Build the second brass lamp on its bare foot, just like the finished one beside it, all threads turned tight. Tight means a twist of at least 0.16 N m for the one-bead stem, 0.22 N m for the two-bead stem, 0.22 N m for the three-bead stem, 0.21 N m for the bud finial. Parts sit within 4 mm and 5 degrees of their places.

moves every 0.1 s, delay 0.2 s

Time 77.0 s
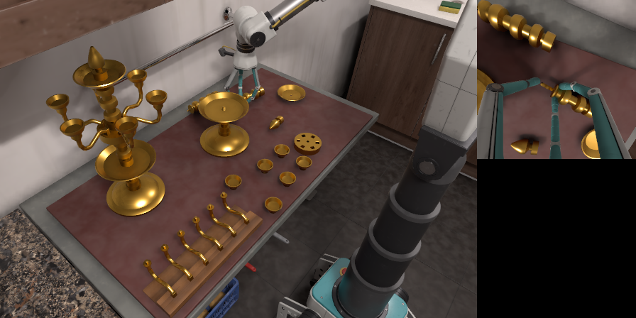C545 R504688517496600505578500563038t500454699i514504702m485505703e586569506

R510470508495500502500
R514467511492499503500e523482517
R518467514491499504500e529484519
R520469516490500505500
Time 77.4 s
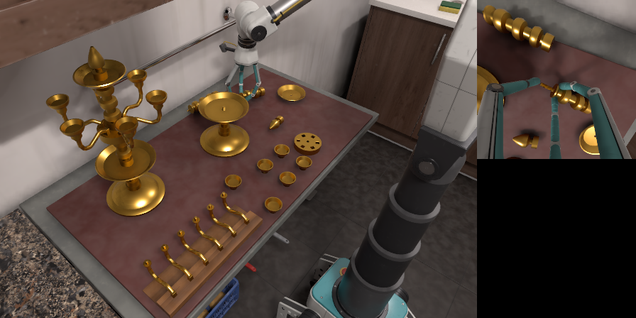C545 R505682518494600502578503563038t500454699i514504702m485504703e592565510

R523474518491500507500
R525478520492500508500
R527483520493500507500
R527487520494500506500
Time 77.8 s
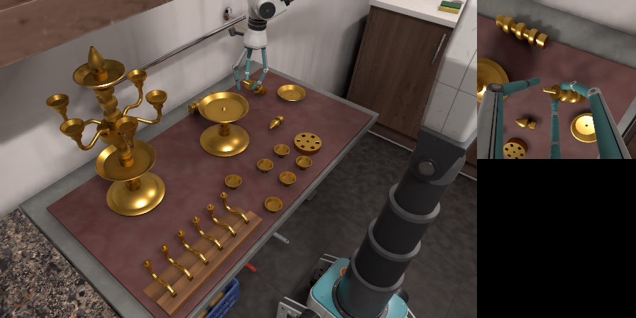C545 R511673524488599491577515562038t500454699i514503702m486503703e604561517

R525491518496500504500
R523495516497500503500
R521497514e519499505
R519499512
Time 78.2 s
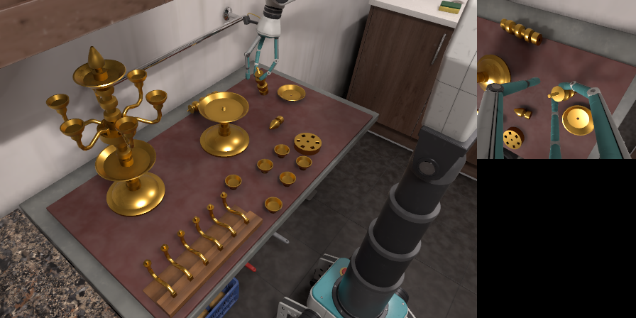C545 R519669530481597485576525561037t500454699i514503702m487503702e616561521

R512499509i488499497
hold
R503499500m514501497
Ri489500497
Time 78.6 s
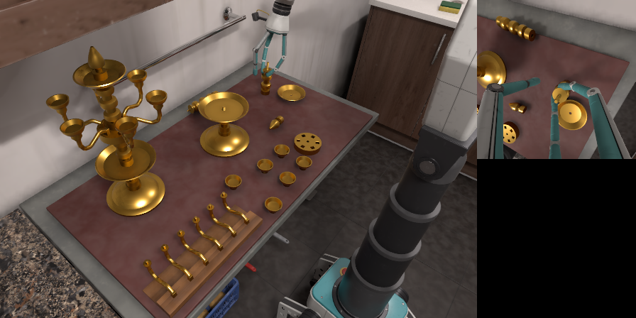C545 R525669534480596483575526560036t500454699i513503701m487502702e620560522

hold
hold
hold
Rt500511500i512507500m488507500
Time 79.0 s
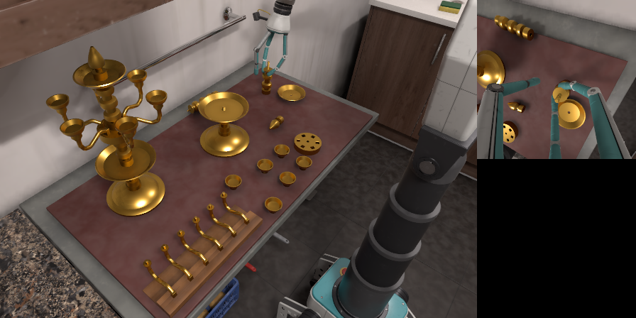C545 R525669535480597483575526560037t500454699i515503702m487503702e620560523

hold
Ri512506499m488506499
R500499498t500502500i512508499m487507499
Ri508508499m491507499
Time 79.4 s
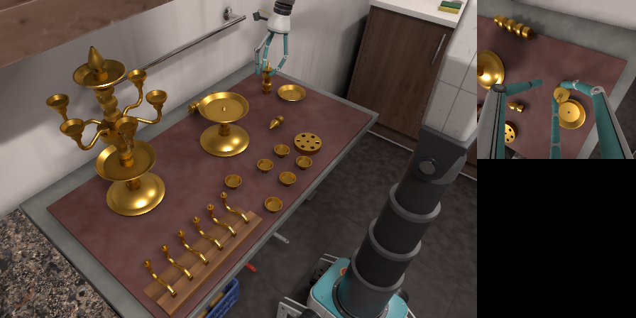C545 R525669535480597483575526560042t500462699i522508702m480508702e620560522

Ri504506499m495506499
Ri499503499
Rm501502499
Rm500501499
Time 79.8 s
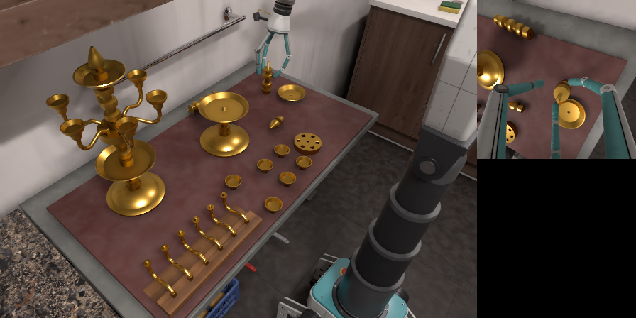C545 R525669535480597483575526560059t500464699i533517700m468516701e620560522

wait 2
R501500500503500497500
R502502502506500494500
R501505502509500489500
R500508501511500487500
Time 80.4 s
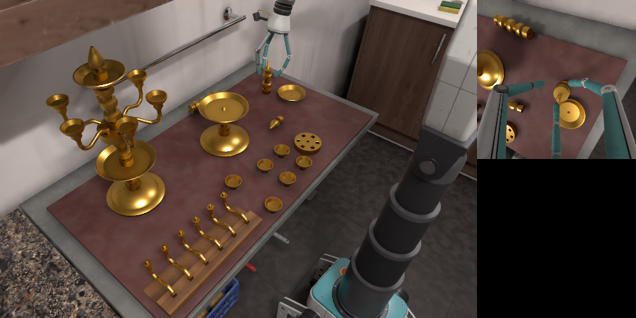C545 R525670535481597484576525560059t500464699i531518700m469518700e620560522

R499510500511500487500
R499510499510500489500
hold
R500503498504500496500
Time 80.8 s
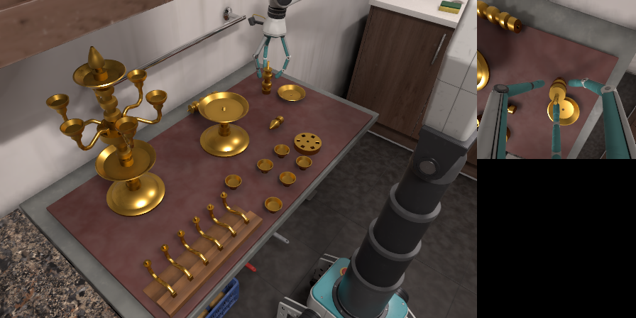C545 R526673536495600496578507562059t500464699i531518700m469518700e610559519

hold
hold
hold
hold
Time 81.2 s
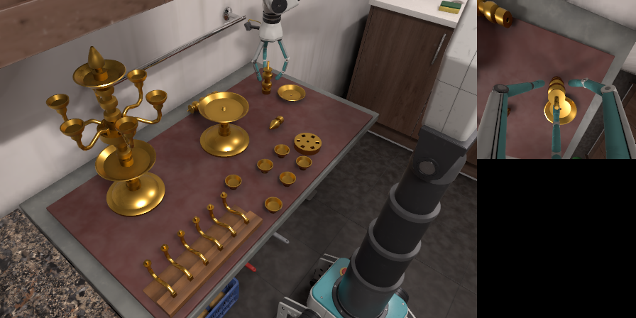C545 R527675537500600500578500563059t500464699i531518700m469518700e607559518

Rt500505500i495497500m505497500
Rt500511500i490495500m510494500
Rt500512500i489494500m511494500
Rt500501500i498499500m502499500
Rt500509498i488493497m512494497
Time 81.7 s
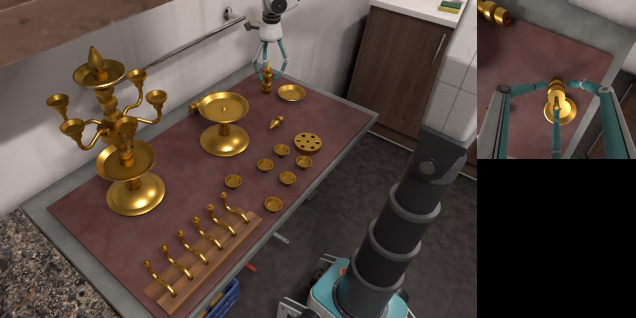C545 R527675537500600500578500563043t500472699i525514700m476514700e607559518

Rt500520493i475486490m525486490
Rt500531489i463479483m538478483
Rt500529489i463479482m537479482
R500490497500499500500
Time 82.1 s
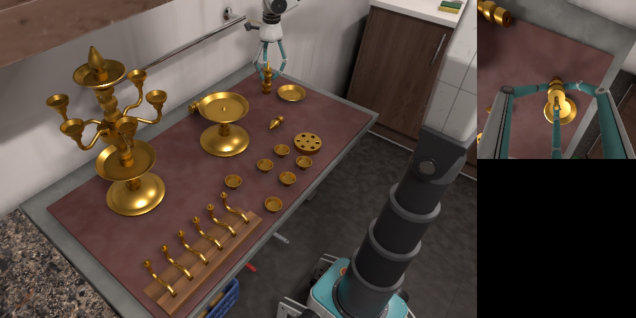C545 R527675537500600500578500563032t500478698i519511699m481511699e607559518

R499477495500496500500e502487501
R496463489500487500500t500527491m536478483
R491455480500472500500
R488453471500460500500
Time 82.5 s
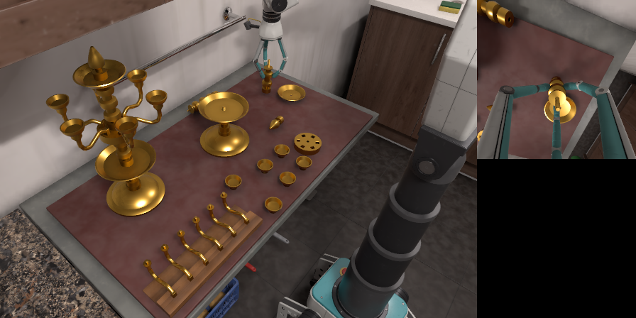C545 R526670536500600500575500566031t500479698i519512699m481512699e608556519

R485457467500452500500e495481497
R484461465500449500500e493483496
R483465463500447500500e490486495
R482467461500447500500e487488494
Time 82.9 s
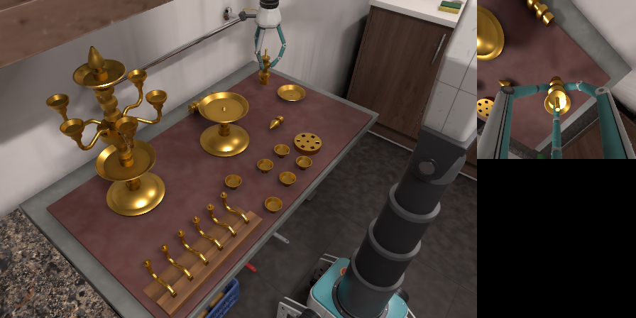C545 R523658528500600500542500591031t500479698i519512699m481511699e608551519

R480469460500447500500e485491493
R479471458500447500500e482490491
R478472457500447500500m537479482
R478474456500447500500
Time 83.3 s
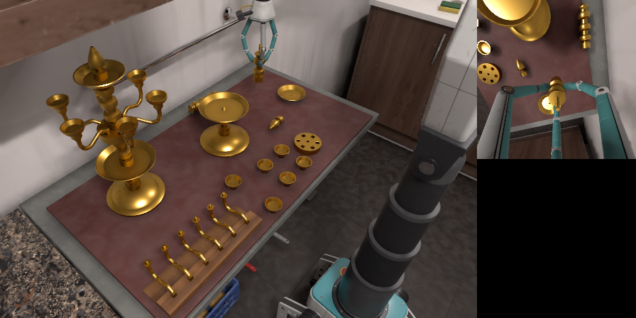C545 R516648516500600500483500599031t500479698i519512699m481511699e604546517

R478476455500448500500
R477478455500448500500e476497487
R477480456500448500500e476497486
R477482456500447500500e476497485
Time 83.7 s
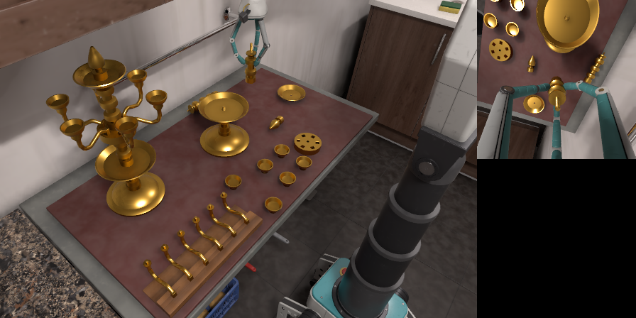C545 R508640500500600500425500567031t500479698i519512699m481512699e596543512

R478483457500447500500e474500484
R479486458500447500500e476501484
R479488460500448500500e477503484
R480491462500447500500e477505484
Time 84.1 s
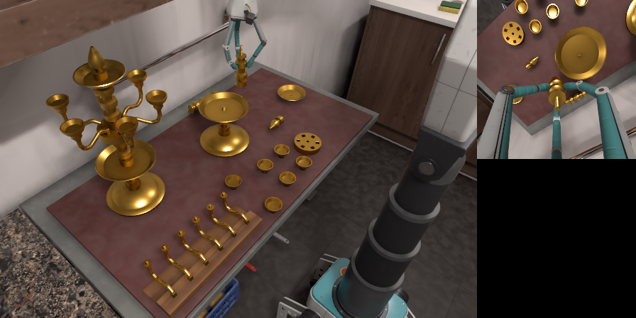C545 R501636488500600500402500520031t500479698i519512699m481512699e590542508

R481493464500447500500e478506484
R482496466500448500500e479508484
R484498468500450501500e480508485
R486503472500457501500e483511487
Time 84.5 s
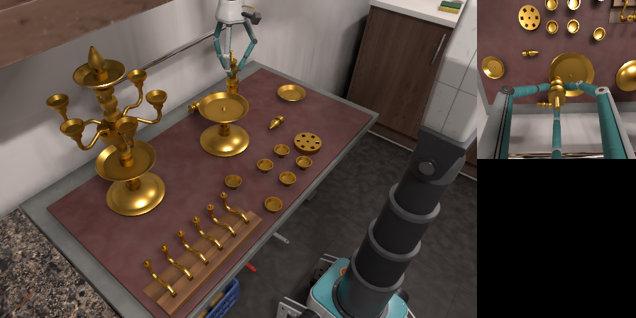C545 R495634477500600500408500461031t500479698i519512699m481512699e582543503

R489510478500467501500e486510489
R493512485500479500500
hold
R499502496t500526491i462479482
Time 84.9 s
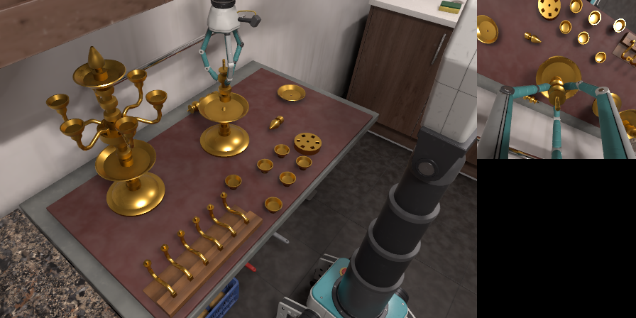C545 R490636468500600500435500424031t500479698i519512699m481512699e576546498

hold
hold
hold
hold
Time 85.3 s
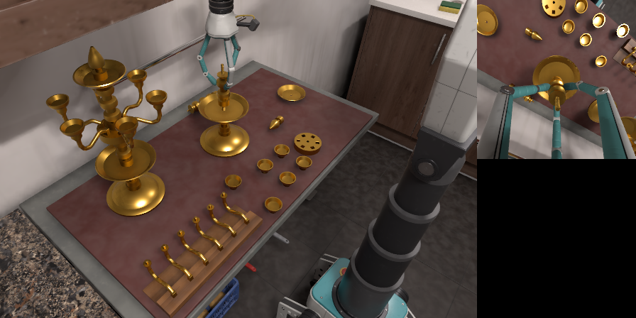C545 R489638467500600500440500420031t500479698i519512699m481512699e575547497

hold
R500499499
R500501499499500501500
R500503499
hold
R501501499
R501502498
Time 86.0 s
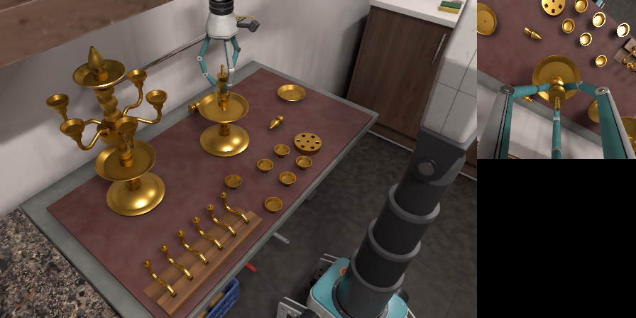C545 R489639467499600499440499420031t500479698i519512699m481512699e575548498

R501503498
R500504498
R500504498
R500504498i463479482m538479481
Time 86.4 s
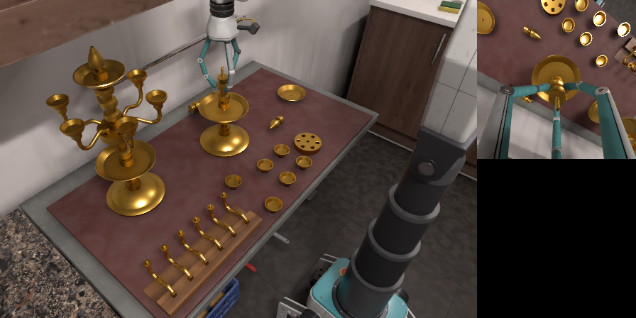C545 R489641467499600499440498420031t500479698i519512699m481512699e575549498

R500503498
hold
R500497499
hold
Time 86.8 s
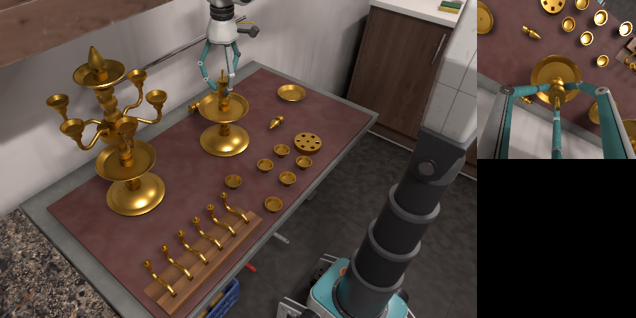C545 R489642467499600499440498420031t500479698i519512699m481512699e575550498

hold
hold
hold
hold
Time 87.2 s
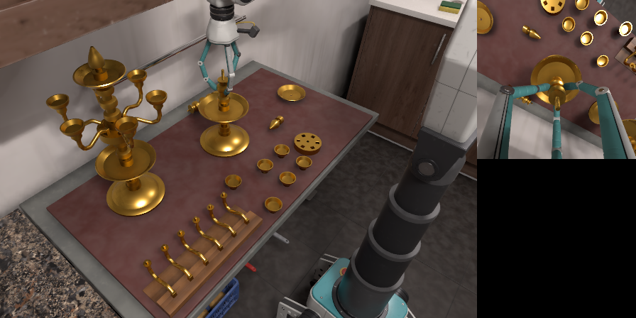C545 R489642467499600499440498420031t500479698i519512699m481512699e575550498

R500497498501521500500t500523493i465480484m535481484
R499497498501543500500t500520494i469483486m532483486
R499497498501560499500t500518495i471485488m528484488e497495496
R499497498501566499500t500517495i472487489m526485489
R499497498501568499500t500516496i474488490m524486490e495493494
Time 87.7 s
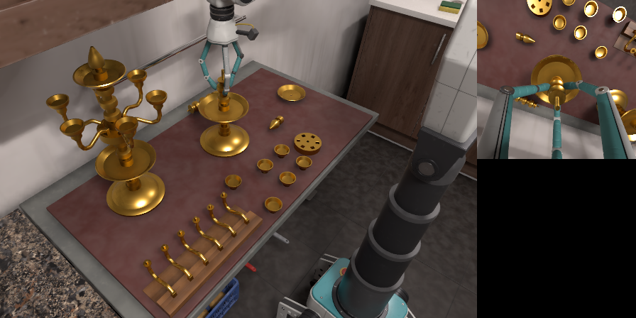C545 R489642467499600499421499439032t500478698i520511699m482512699e575550497

R499497498501569500500t500515496i475489491m523487491
R500497499500569500500i476490491m523488491e498492497
R500497499500569500500t500515496i477490492m522489492
R500497499500569500500t500514496i478491492m521489492
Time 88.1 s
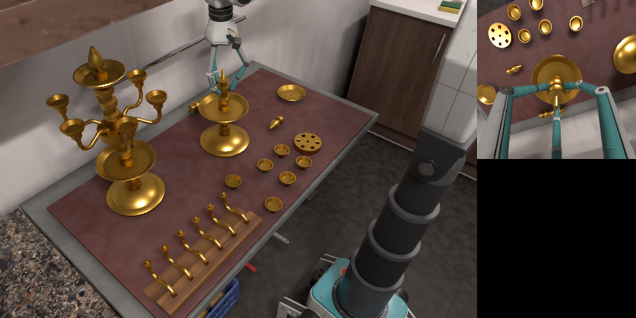C545 R489642467500600501401500511032t500477699i520511699m481511699e574548496

R500497499500569500500e498493497
R500497499500569500500t500513497i478491493m520489493
R500497499500568500500e499491497
R500497498501568500500
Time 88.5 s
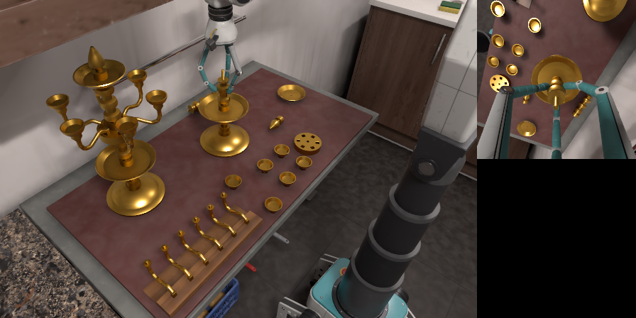C545 R489642467501600500437501577032t500477699i520511699m481511699e573546495

R500497498501568500500i480492493m520490493e497490495
R500497498501569500500t500512497i481493494m519491493
R500497499500565500500t500511497i483493494m518492494e497490495
R500497499500548500500t500510498i484493495m517492494
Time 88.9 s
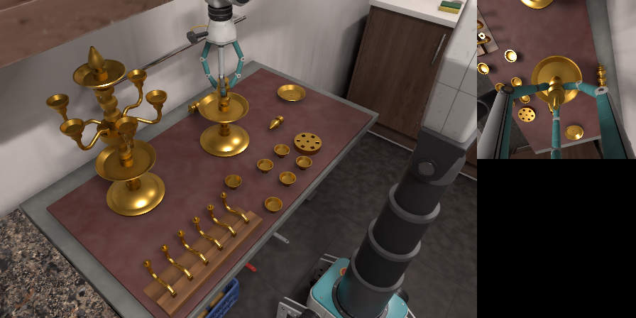C545 R489642467501600500518500598033t500477699i519512699m480511699e573542494

Rt500509498i485493495m516492495
Rm516493495
Rt500508498i486494495m515493495
Rt500507498i487494496m514494495
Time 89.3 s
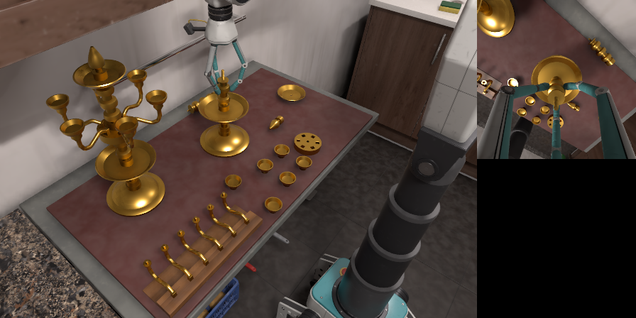C545 R489642467501600499556500583033t500477699i519512699m480512699e572540493

Ri488495496
R500498499t500503499i494497498m507497498
Rt500501500i499500500m501500500
Rt500499500i501500500m499500500
Rt500499500i501501500m499501500
R500499498500488500500t500498500i502501500m499501500
R500500498500465500500t500498500i502502500m499501500
R501500498500443500500t500495500i504502500m496503499e501512504
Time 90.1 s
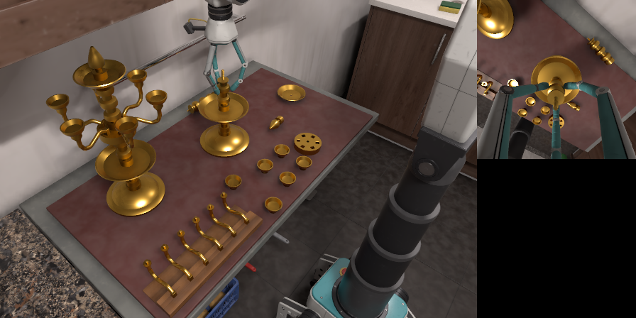C545 R489642467501600500555500584038t500474699i521513699m477513700e572540493

R501500498500430500500t500496500i504502500m497502499
R501499498500426500500m498501500e500511503
R500499498500425500500
R500499498500424500500e501507502
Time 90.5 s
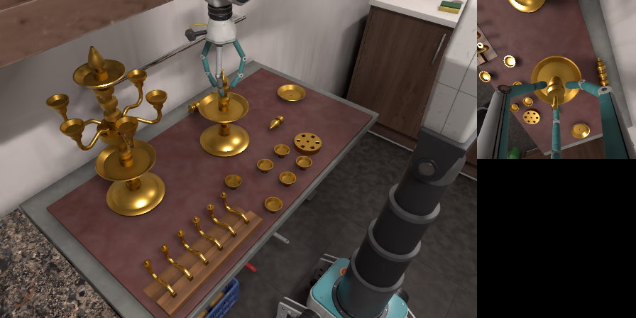C545 R489642467501600500499500600047t500470699i525515699m474515699e573543494

R500500498500424500500
R500500498500424500500
R500499498500424500500e502510503
R501499498500424500500
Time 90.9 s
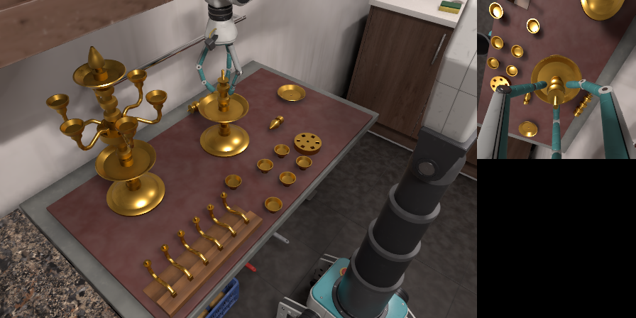C545 R489642467501600500424500565047t500470699i526515699m474515700e573545495

R501499498500424500500e501507502
R500499498500425500500
R500499499500425500500e502506502
R500499499500425500500
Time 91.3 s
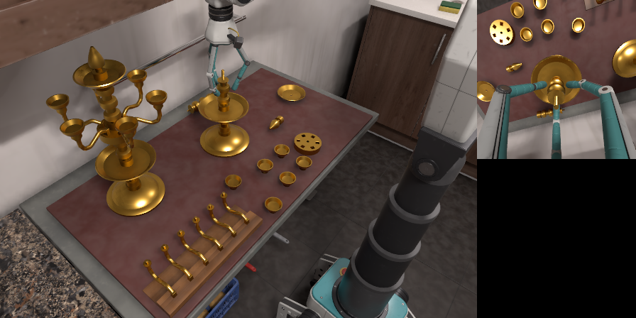C545 R489642467500600500401500485047t500470699i526515699m474515700e574549496

R500499499500424500500e501504501
R500499498500424500500
R500499498500424501500
R500499498500424501500e501507502
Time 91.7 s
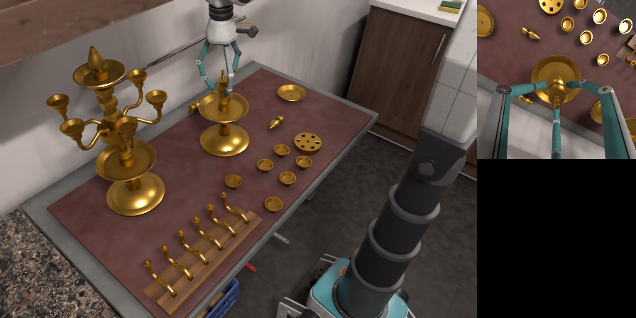C545 R489642467500600500455500410047t500470699i526515699m474515700e574551497

R500499499500424501500
R500499499501424500500e499502499
R500499498501424500500
R500499498501424500500
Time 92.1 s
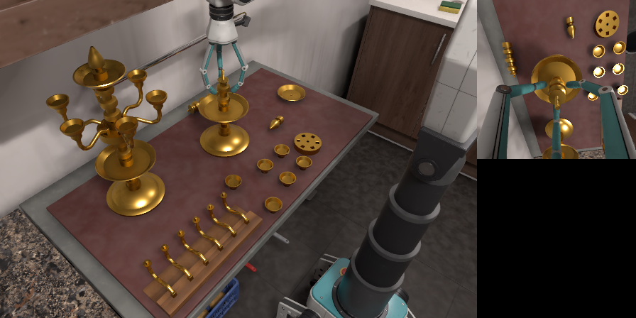C545 R489642467499600499539499408047t500470699i526515699m474515700e575553498

R500499498500424500500e500505500
R500499499500425500500
R500499498500425500500
R500499498500437500500e501503500
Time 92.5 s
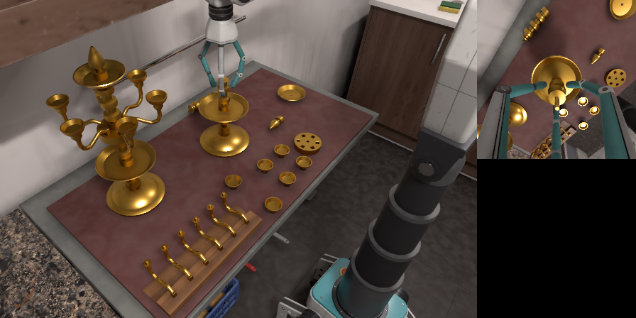C545 R489642467500600499595500469047t500470699i526515699m474515700e575554497

R500499498500460500500
R500499499500481500500
hold
hold
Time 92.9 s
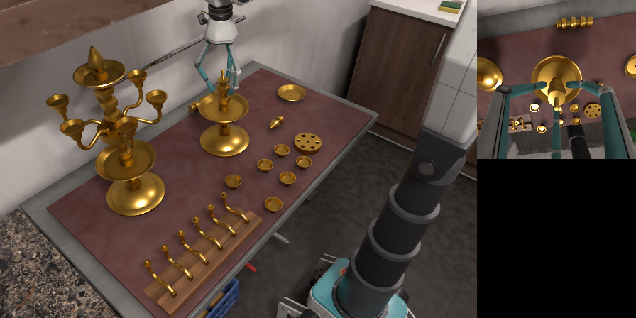C545 R489642467500600499598500522047t500470699i526515699m474515700e575554497

hold
Rt500503500i498498500m503499500
Rt500505500i496497500m505498500
Rm505497500
R501499498500505500500t500504500i496498500m504498500
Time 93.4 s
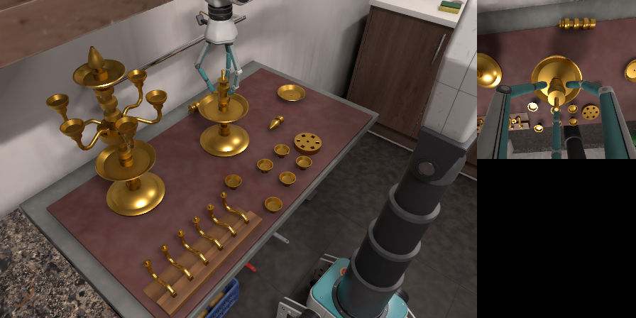C545 R489642467500600499597500525042t500473699i524514699m476514700e575554497

R501499498500524500500t500506498i492495498m509494497
R500499498500547500500t500514495i482489493m520488492
R500499498501565500500t500514495i481490493e499498499
R500498499501573500500i482492494m517488494
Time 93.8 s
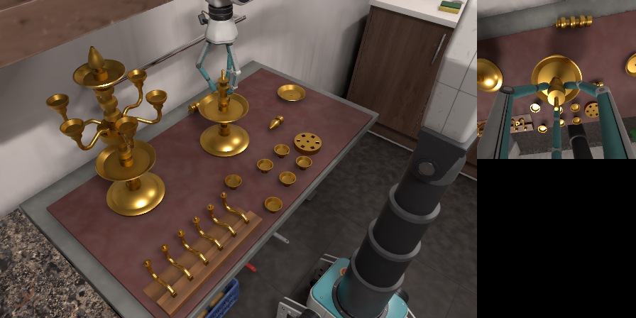C545 R489642467500600499600500504034t500477698i521510699m480513699e575555498

R500497499501575500500t500514496i479491493m519486493e500492499
R500498499500575500500t500515496i477490492m521485492
R500498498500576500500
R500498498500576500500t500515495i476489491m522484491e500495499
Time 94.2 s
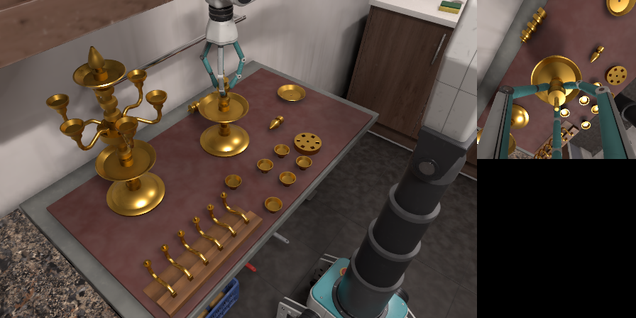C545 R489642467500600500578500437033t500478698i520511699m480513699e575554498

R500497498500576500500
R499497498500576500500t500516495
R499497498500576500500t500518494i473488489m525482489e498496498
R499497499501576500500t500519494i471487489m526482489
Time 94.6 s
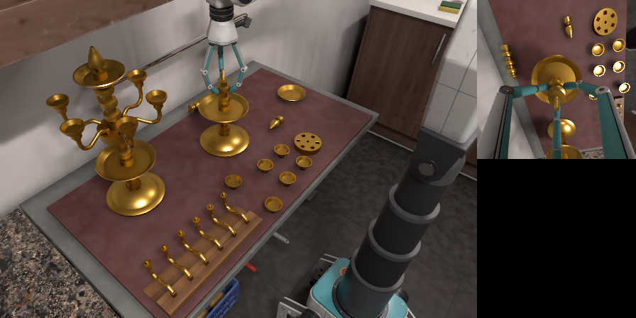C545 R489642467500600500503500400033t500478698i520511699m480513699e575552497

R499497499501576500500t500520493i470486488m527481488e498493497
R499497499501576500500
R499497499500576500500e498493497
R499497499500576500500t500520494i470488488m525481489
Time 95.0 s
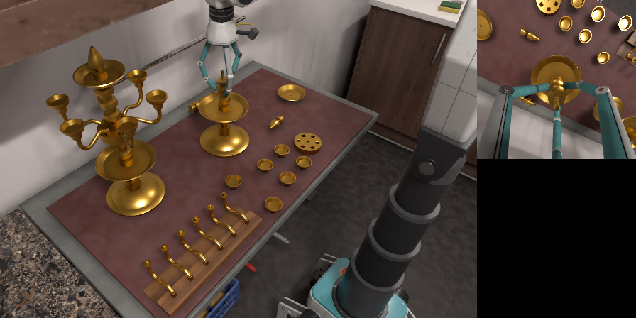C545 R489642467500600500427500432032t500478698i520510699m481512699e574551497

R499497499500576500500e499491497
R499497499500576500500
R499497499500576500500
R500497500500576500500e498492497
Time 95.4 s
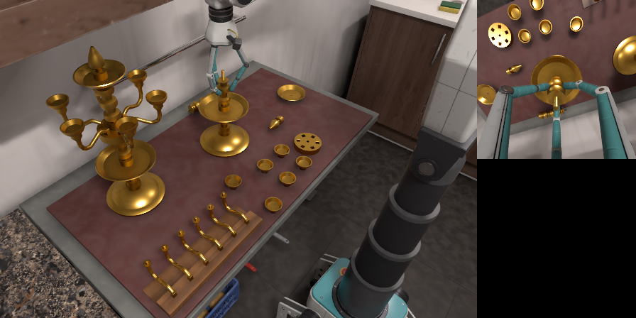C545 R489643467500600500401500511032t500477698i520510698m480512699e574549496

R500497500501577500500i472488489m526483489
R500497499501577500500
R500497499501576500500e498491496
R500497499500576500500
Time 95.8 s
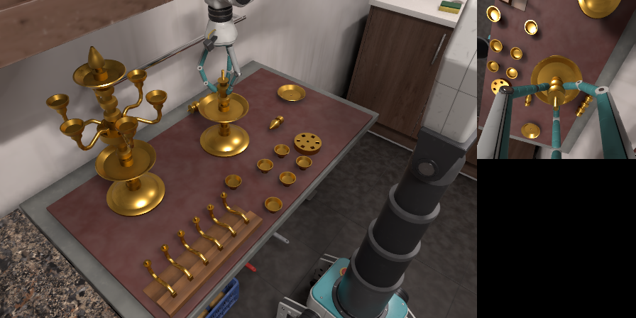C545 R489643467501600500453500588032t500477698i519511698m480511699e573545495

R500497499500576500500e498491496
R500497499500572500500
R500497499500552500500
R500497499500529500500
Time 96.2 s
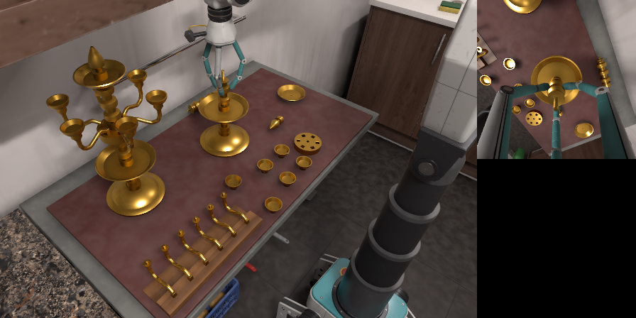C545 R489643467501600500535500594032t500478698i519511698m480511699e573542494

hold
Rt500519494i473488489m526483489
hold
hold
